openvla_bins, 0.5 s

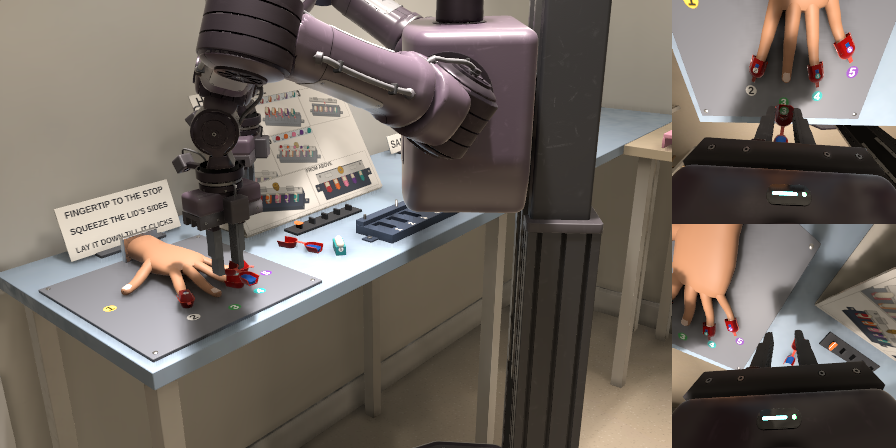R -161 -48 1267, 3 94 35, 9 -35 93, 30. L -164 60 1056, 3 94 34, 73 -26 64, 24. Base. Camera 493, -3 -94 -34

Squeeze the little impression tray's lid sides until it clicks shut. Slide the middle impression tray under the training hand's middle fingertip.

128 128 128 128 128 128 70 124 164 147 128 130 128 48 128 128 128
